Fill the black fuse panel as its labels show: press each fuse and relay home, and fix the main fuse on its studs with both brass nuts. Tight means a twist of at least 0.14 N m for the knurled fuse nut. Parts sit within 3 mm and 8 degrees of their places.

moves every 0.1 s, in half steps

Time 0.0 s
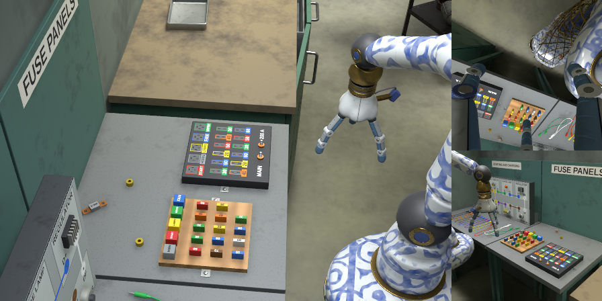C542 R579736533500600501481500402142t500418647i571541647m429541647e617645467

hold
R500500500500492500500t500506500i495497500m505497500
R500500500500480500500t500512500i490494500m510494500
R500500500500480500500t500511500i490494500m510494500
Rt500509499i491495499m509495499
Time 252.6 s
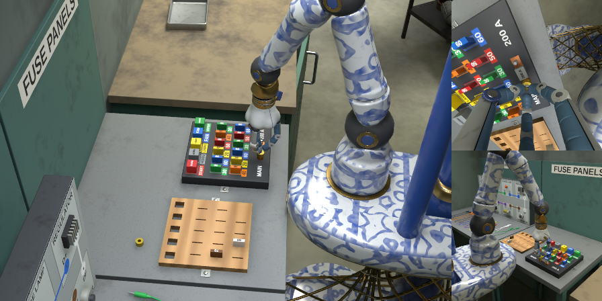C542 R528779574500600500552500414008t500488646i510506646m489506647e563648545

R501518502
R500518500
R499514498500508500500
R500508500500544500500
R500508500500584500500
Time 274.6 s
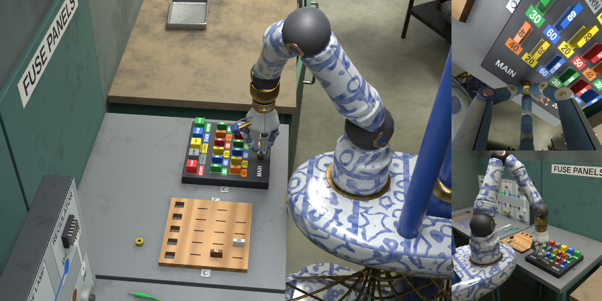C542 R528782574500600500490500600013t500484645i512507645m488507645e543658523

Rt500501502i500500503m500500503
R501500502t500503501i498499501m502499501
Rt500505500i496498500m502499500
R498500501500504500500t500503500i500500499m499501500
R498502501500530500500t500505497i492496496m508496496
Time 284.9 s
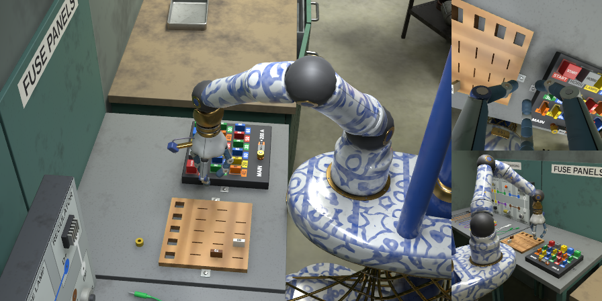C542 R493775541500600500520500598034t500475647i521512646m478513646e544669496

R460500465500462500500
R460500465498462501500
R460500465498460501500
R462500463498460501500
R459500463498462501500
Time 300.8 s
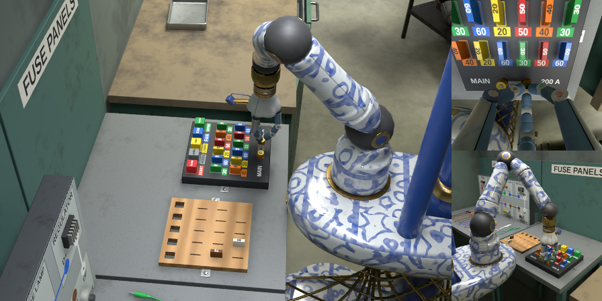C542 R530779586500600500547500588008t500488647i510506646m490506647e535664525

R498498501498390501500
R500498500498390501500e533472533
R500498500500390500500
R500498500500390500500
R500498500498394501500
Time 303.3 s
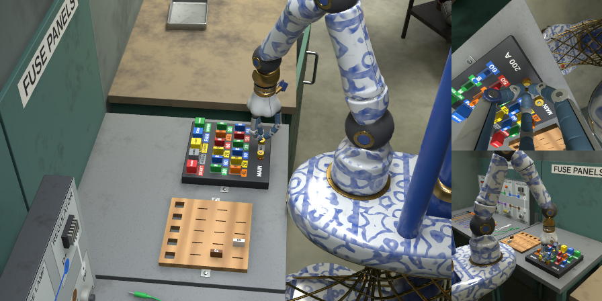C542 R530779587500600500538500407008t500488647i510506646m490506647e561650551

R500520500
R502514499500508500500e493506515
R500510500500542500500
R498510501500582500500i501501502
R497510500500602500500i501502502m501500500
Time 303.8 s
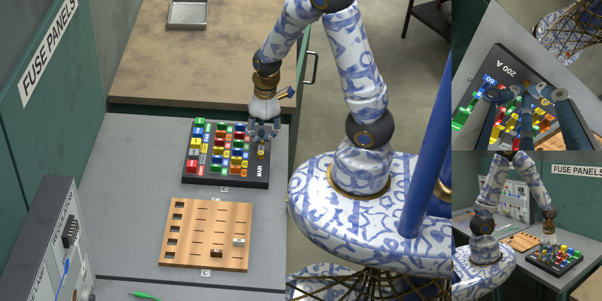C542 R530781587499600500499500400007t500488647i510504645m490506647e559651552

R497510500502604499500
R498510501500606497500
R498510501500606500500i501503503
R498510501500606500500e474510481
R500510500502606499500i501504503m500501500e471510479
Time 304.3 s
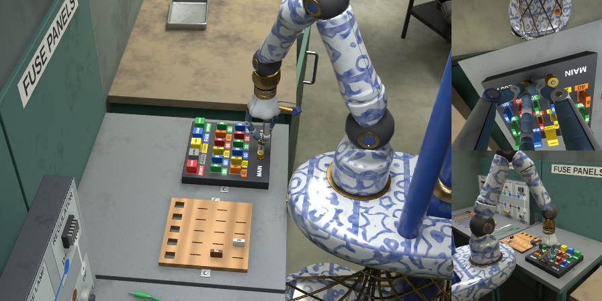C542 R530781586499600499418499443007t500488647i510504645m490506647e555652547

R498510501502608499500i501504503e471510479
R500510503502608499500
R500510503500606497500i501505504m501501500
R500510503500606497500i502505504
R500510503502606499500i502506504
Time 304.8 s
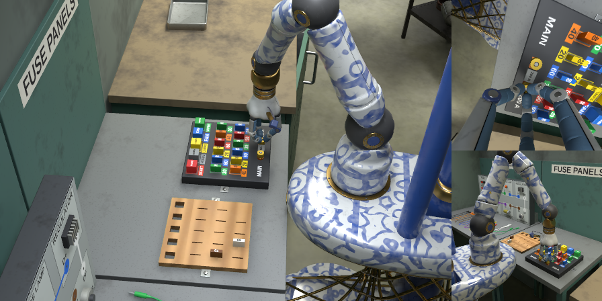C542 R529781586500600499407500536007t500488647i509504646m490507647e549653542

R501512502502608499500e467518474
R501512502502606499500i503507504m500499500e462522471
R501512502500606497500
R503512500500606497500i504508504
R503512500500606497500i505508504
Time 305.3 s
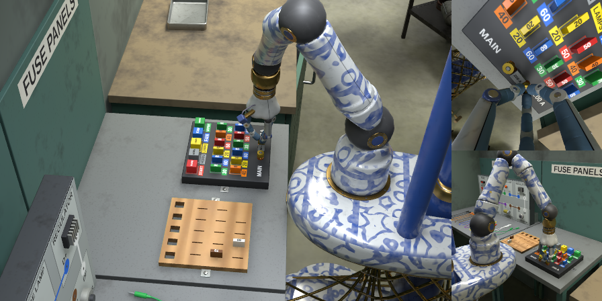C542 R529781587499600500476500597006t500488647i508504646m489506647e542657534

R504512499500606497500e458530469
R504512499500608497500i505508504e457534467
R502510499500604497500i506508505e458536469
R502510499499606498500i506509505e459538470
R502510499499606498500e461540473
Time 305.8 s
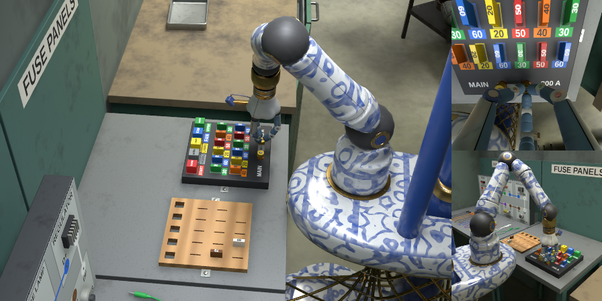C542 R529781587499600500567500575007t500488647i509505646m489506647e534664525

R503510498499606498500e461542473
R503512498499604498500i507509505
R500512497499598498500
R500510497499564498500i508509505
Ri508510505
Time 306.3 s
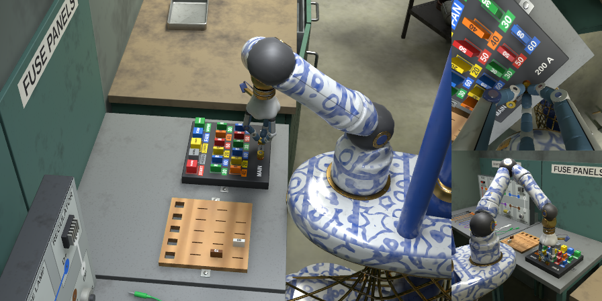C542 R529781587500600501600500509007t500488647i509505646m489506647e527673519

hold
R500510497498502501500i509509505m501499499
hold
Ri509509505
hold
R500502497i510509506
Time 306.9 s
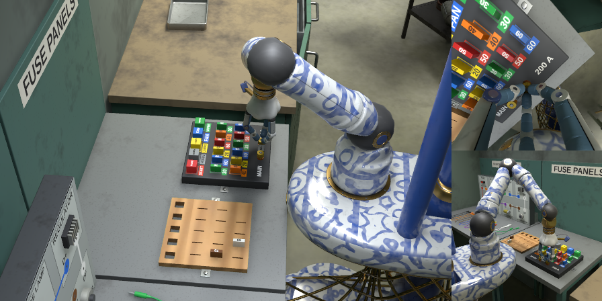C542 R529781587500600501600500508007t500488647i509506646m489506647e527673519

R500494497499492498500
R502492499499456498500
R500494500498418501500i498497498e524470520
R500498500498400501500i493493496
R500498500500396500500i493493496
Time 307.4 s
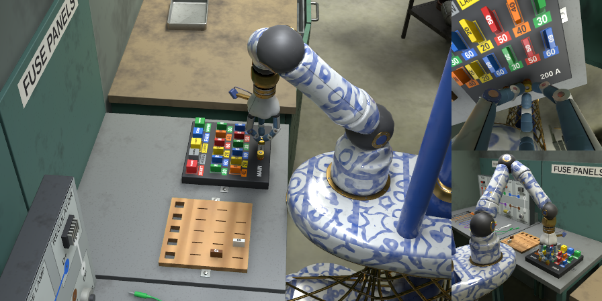C542 R529780586500600500578500563010t500488647i513509649m490505646e531667522

R500498500500396500500
R500498500498396501500e532468531
R500498500498398501500i499499499
R500500500500398500500
R500500500500396500500
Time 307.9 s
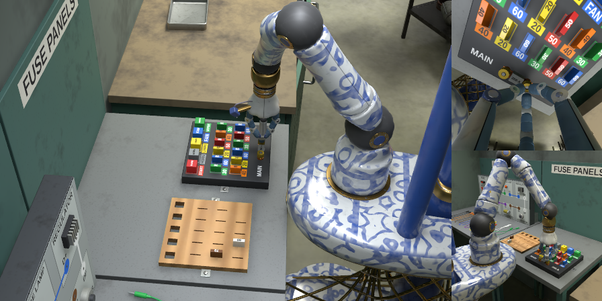C542 R530779586500600500493500600007t500488647i510506647m490505646e541659530

R500498500498396501500
R501498502498396501500e528482529
R501498502500396500500
R500498500500396500500
R500498500500396500500
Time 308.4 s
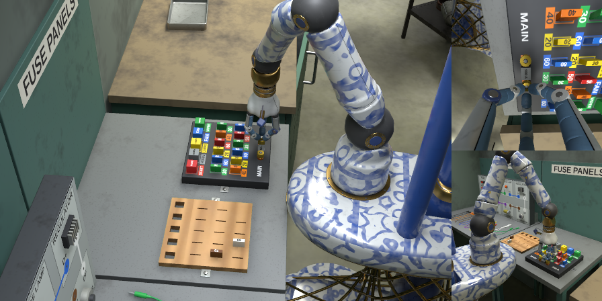C542 R530779587500600500414500551007t500488647i510506646m490505646e549654538

R500500500498394501500
R500500500498396501500
R500498500500396500500e517494517
R500498500500396500500
R500498500500396500500
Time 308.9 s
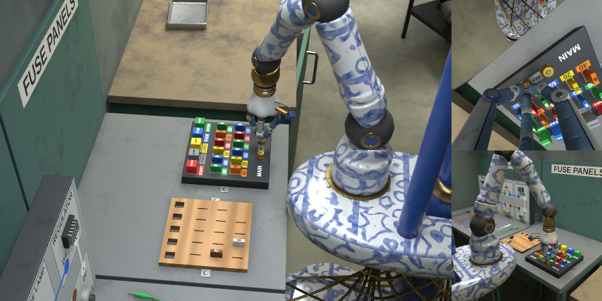C542 R530779587500600500409500458007t500488647i510506646m490505646e555651544

R501498502500396500500
R500500500498398501500
R500500500498396501500
R500498500500396500500e511498509
R500498500500394500500
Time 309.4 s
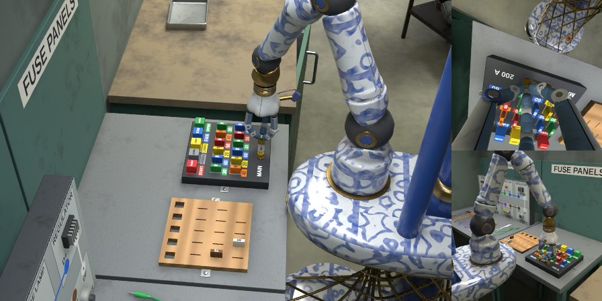C542 R530778587500600500482500402007t500488647i510506646m490505646e559650549

R500498500498396501500
R501498502498404501500
R500500500501440502500
R499500498501478502500
R500500500
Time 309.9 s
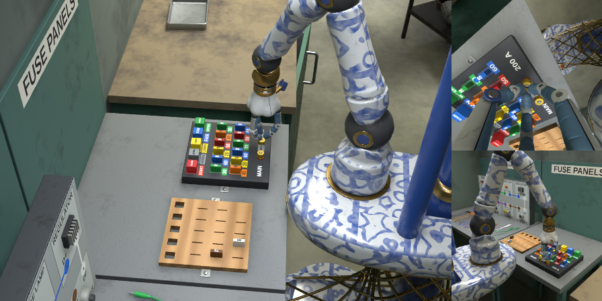C542 R530778587500600500538500407007t500488647i510506646m490505646e562650551

hold
R500502500
R500510500
R500518500
R500518500
R500514500500506500500
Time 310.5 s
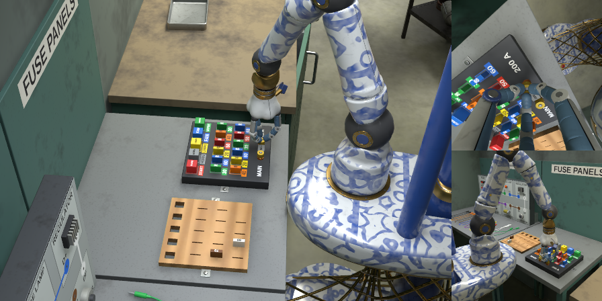C542 R529781587499600500537500407007t500488647i510506646m491505645e559651552

R502510499500542500500m499501501
R501510502499582498500m499501502
R500508500500602497500
R500508500500604497500m498501503
R503510500502606499500
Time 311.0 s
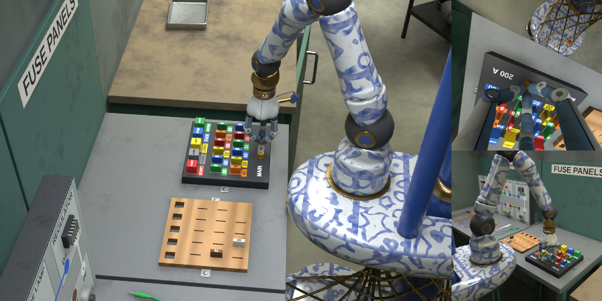C542 R529781587500600500471500404006t500488647i511505646m492505645e557651550

R503510500502608499500m497502503
R502510499500606497500i498501501m496502504
R502510499499606498500t500501500
R502510499499606498500t500501499m495503504
R502510499499604498500m494504504
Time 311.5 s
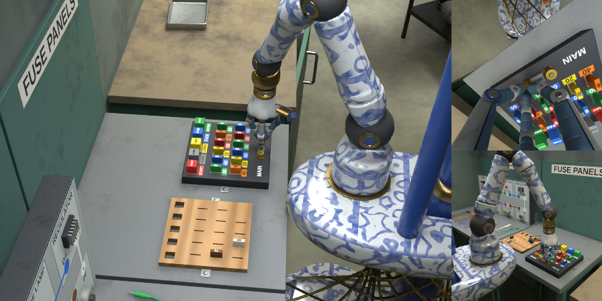C542 R529781587499600500405499469005t500488647i510505647m492504645e553652546

R502510499500606497500i499502500m494505504e467514477
R502510499500606497500t500499500e464516474
R500510497499608498500m493505505e465516476
R500510497499606498500m493506505e467518477
R500510497499606498500m492506505e465520476
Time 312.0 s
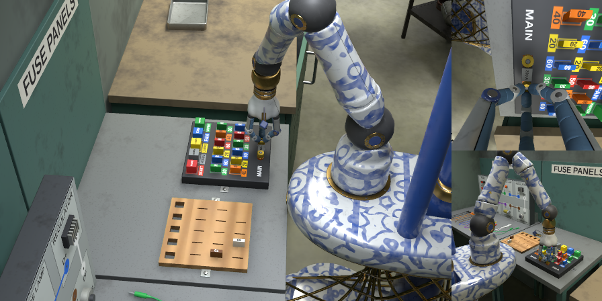C542 R530781587500600500421500561006t500488646i510506647m492504646e547655539

R499510498500606500500e465520476
R499510498500608500500m491506505e464522474
R499510498499606498500m491507505e463526472
R500510497499604498500i501500499m490507505e463528472
R499510498500606500500m490507505e461530473
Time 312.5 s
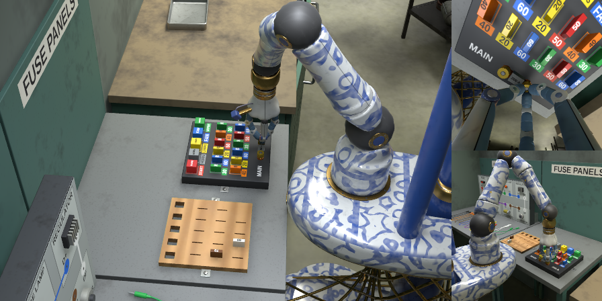C542 R530781587500600500505500600006t500488646i509507647m492505645e539660531

R499510498500608500500m489507506e461532473
R499510498500606500500i501499500e464534474
R499510498500606500500m488507506e464536474
R499510498500604500500m488508506e465538476
R500510500500604500500m487508507e467538477
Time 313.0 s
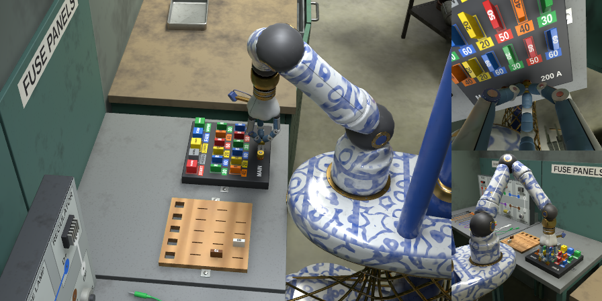C542 R530781586500600500585500552006t500488646i511506646m492505645e530668523

R500510500501598502500e471536479
R499510498501564502500m486508507
R499510498
Rm486508507
Rm485508507
R499508498m485509507
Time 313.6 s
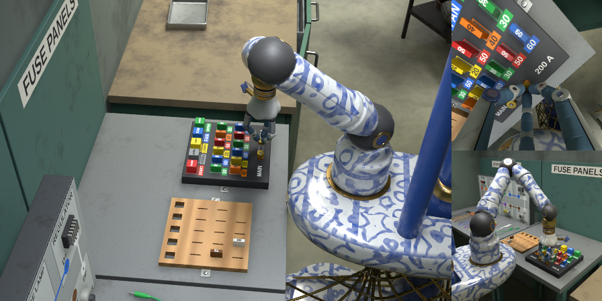C542 R530781587500600500600500508007t500488646i511506646m492505646e527673519

R499500498
R499494498500494500500m484509507
R500494497500458500500m487507505
R500494500500418500500m506496497
R501498502500400500500m511493495
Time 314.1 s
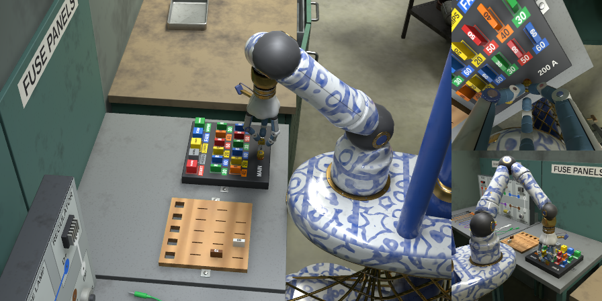C542 R529780586500600500593500538016t500488646i511506646m479512652e530669521

R500498500498396501500m511494495e530466528
R500498500498396501500
R500498500500396500500m503498499
R500498500500396500500
R500498500500396500500
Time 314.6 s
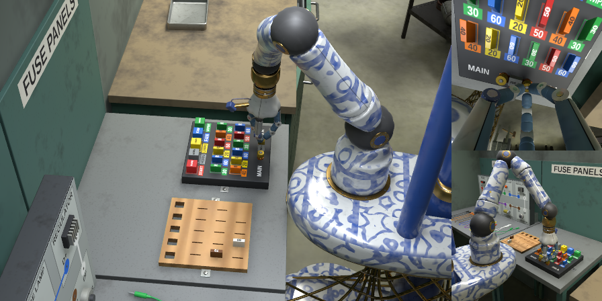C542 R530780586500600500522500598008t500488646i511506646m490506647e539660529

R500498500498396501500e529478531
R500500500498396501500
R500500500500396500500
R500498500500396500500
R500498500500396500500
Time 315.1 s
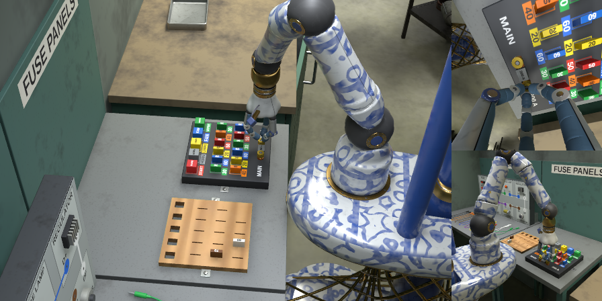C542 R530779586500600500432500573008t500488646i511506646m490506647e548654537

R500498500498396501500
R500498500498396501500e519492520
R500498500500396500500
R500500500500396500500
R501500502500396500500
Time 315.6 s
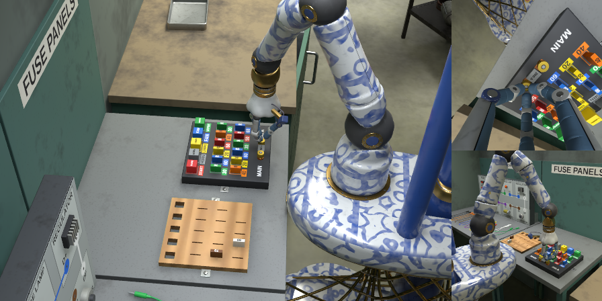C542 R530779586500600500401500486008t500488646i511506646m490506647e554652543

R500498500500396500500
R500498500500398500500
R500500500498396501500
R500498500498396501500
R500498500500396500500
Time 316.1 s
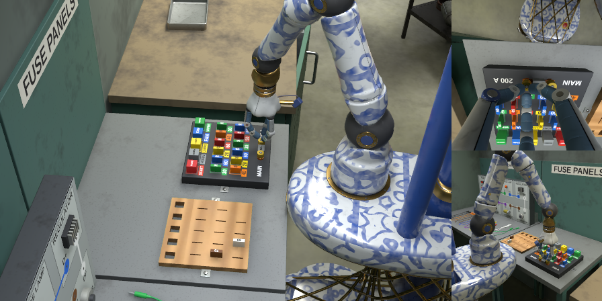C542 R530779587500600500455500411008t500488646i511506646m490506647e559650549

R500498500500398500500e509498509
R500500500498396501500
R500500500498402501500
R501498502500438500500
R500498500501476502500
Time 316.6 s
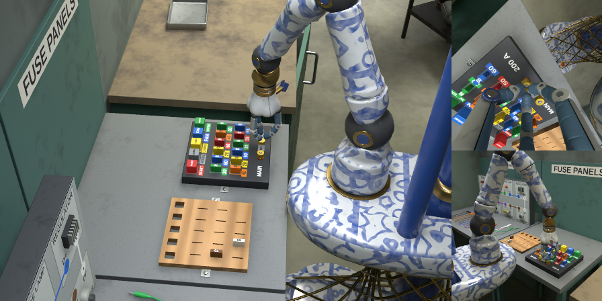C542 R530779587500600500536500407008t500488646i511506646m490506647e561650551

hold
hold
R500510500
R500518500
R500520500
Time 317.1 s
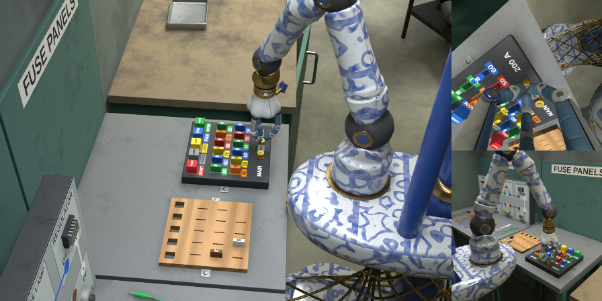C542 R530780587500600500538500407008t500488646i511506646m490506647e560650552

R500514500500508500500
R502508499499546498500
R501508502499588498500i499500501
R501508502502610499500t500504499i495498498m505497498
R501508502502614499500t500509495i488494493m512492493
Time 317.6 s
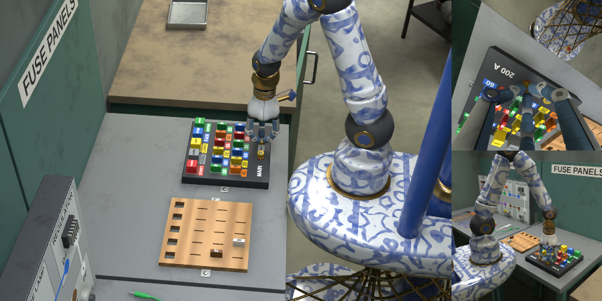C542 R530781587499600500485500401007t500489646i511505646m491506646e557651551

R500508500500614497500t500514493i481491488m518488488
R501508502500614497500t500510494i484493490m515489490
R503508500500614497500t500510495i484493491m514490491
R503508500500614500500t500509495i485494491
R502508499500614500500m513490491
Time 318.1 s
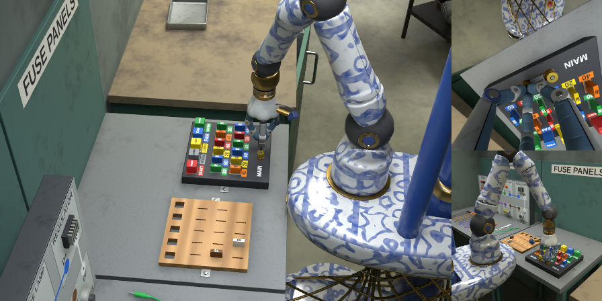C542 R529782587499600500408499462005t500490645i511504646m492507646e553652547

R502508499500614497500i486494492m513491492
R502508499500614497500e466514473
R502508499499614498500e465516471
R502508499499614498500
R500508497499614498500
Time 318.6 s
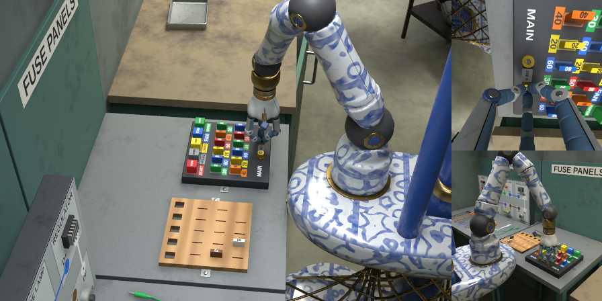C542 R529782587499600500420500560005t500490645i511504646m492506646e547655540

R500508497500614497500
R500508497499614498500e462524468
R500508497500616500500e458526466
R500508497500616500500e460528467
R499508498499614498500
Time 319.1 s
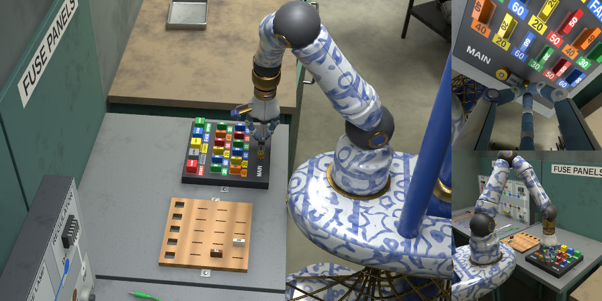C542 R530782587499600500511500599005t500490645i511504646m492506646e538660531

R498508497499614498500
R498508497502612499500i485494491m514490491
R499508498500614500500e461540466
R499508498500614500500
R497508500500606500500
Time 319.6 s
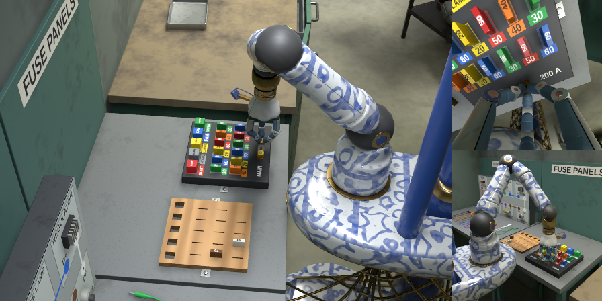C542 R530782587500600500591500541005t500490645i511504646m492506646e530669522

R497508500500568500500
hold
R497508500500506500500
hold
hold
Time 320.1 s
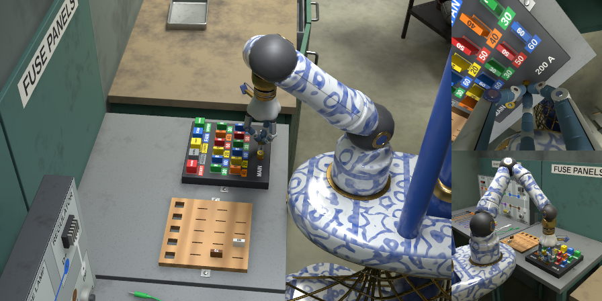C542 R530782586500600500599500512005t500490645i511504646m492506646e527672520

R497498500t500510494i484493490m515490490
R497490500500492500500
R497488500500454500500
R498490501498412501500e527468520
R500496500498392501500t500494504i503503503m495501502e531464530
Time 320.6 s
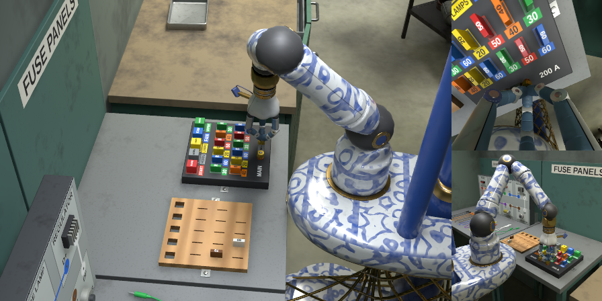C542 R530780587500600500585500552000t500494643i507503644m495504645e531668522

R500498500498390501500
R500498500500386500500
R501498502501386502500m498501501
R500498500498388501500i501500500e536472533
R500498500498390501500
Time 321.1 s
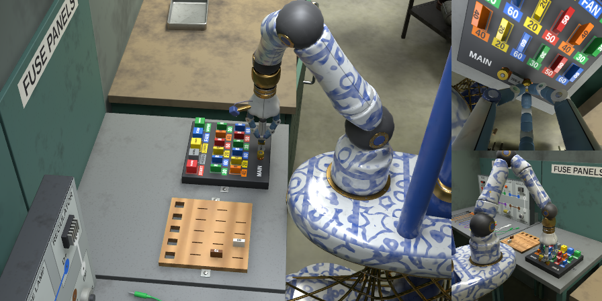C542 R530780586500600500498500600007t500489647i510506647m490505646e541658531

R500500500500388500500
R500498500500388500500
R500498500500388500500e527484527
R500498500498388501500
R500500500498388501500
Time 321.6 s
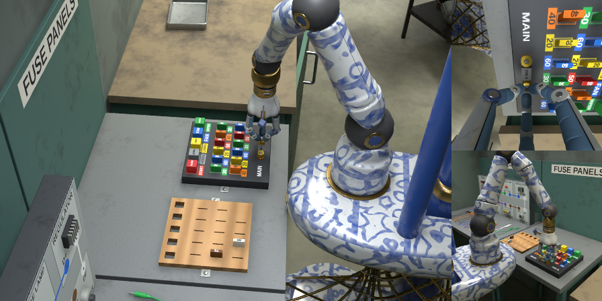C542 R530779586500600500413500549007t500488647i510506646m490505647e549653539

R500498500500390500500
R500498500500390500500
R500498500500388500500e517494517
R498500501498386501500
R500500500498388501500
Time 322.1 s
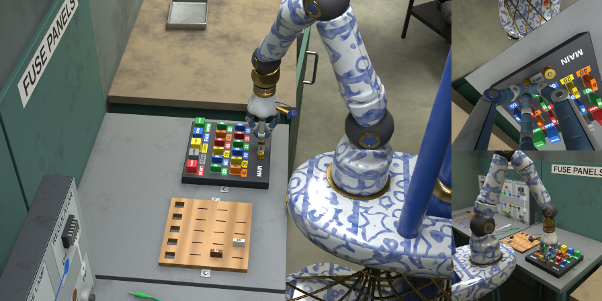C542 R529779587500600500413500450007t500488647i510506646m490505647e555651545

R501498502500390500500
R500498500500388500500
R500498500500388500500
R500498500498388501500
R500498500498388501500e511498509
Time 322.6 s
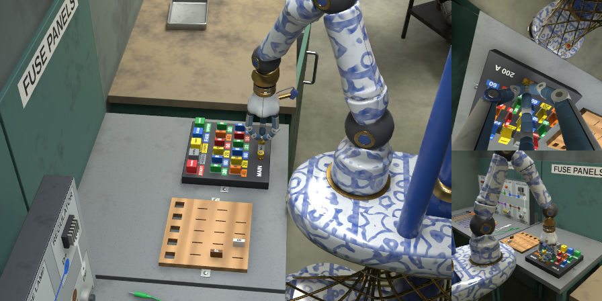C542 R530779587500600500498500400007t500488647i510506646m490505647e560650550

R500498500501394502500
R500500500501432502500
hold
R500500500
hold
R500500500
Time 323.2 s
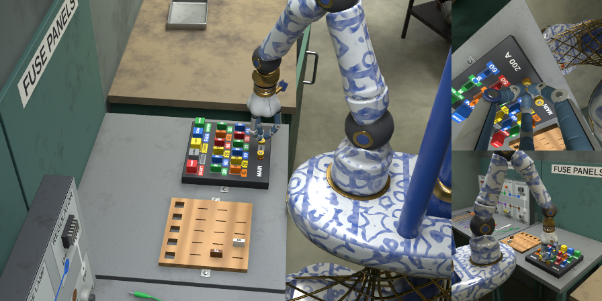C542 R530779587500600500537500407007t500488647i510506646m490505647e561650551

R500510500
R500518500
R500518500
R500514500500506500500e493506515
R502508499500544500500
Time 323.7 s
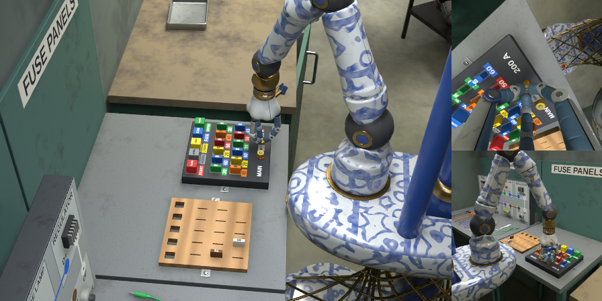C542 R530782587500600500536500407007t500488647i511505646m490505646e559651553

R501508502500586500500
R500508500499608498500
R500508500499612498500i499502501
R500508500500612497500
R502508499502610499500m499500501
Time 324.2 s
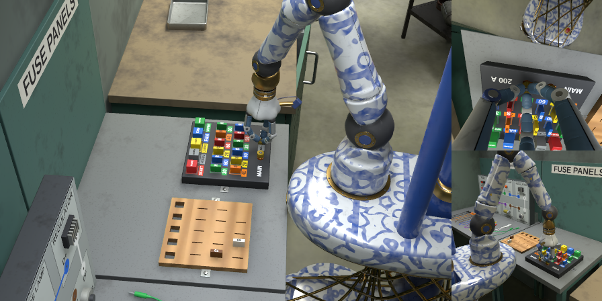C542 R530782587500600500449499414007t500488647i511504646m490506646e556651550

R500508500502612499500i499503501e473508480
R500508500499612498500e469510478
R500508500499612498500i499503501
R500508500500612497500i499504502m499500502
R500508500502610499500
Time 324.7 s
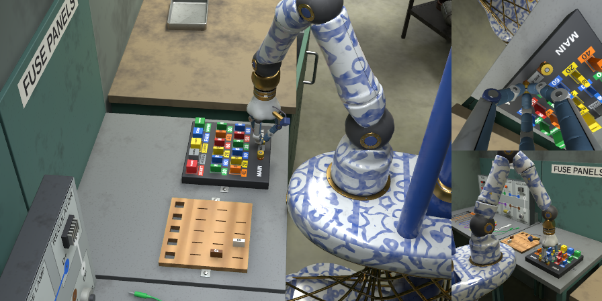C542 R530782587500600500400500499007t500488647i510505646m490506646e551653545

R500508500502612499500
R502508499499612498500i499505501m499501501e464516474
R500510500499612498500
R500510500500612497500i499505501
R500510500502612499500
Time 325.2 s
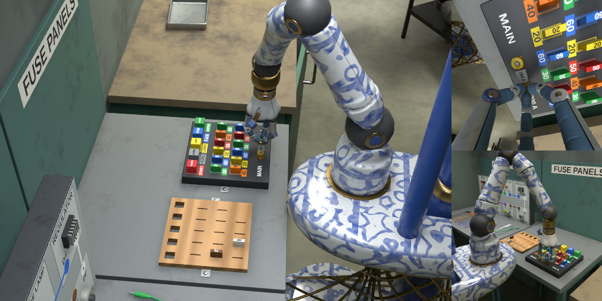C542 R530782587500600500446500584007t500488647i510505647m490505646e544656537

R500508500500610500500i499506501
R502508499500612500500e462528468
R500508500499612498500m499501501e457534464
R499508498499612498500e458536466
R500508500499612498500i500505501e461534469
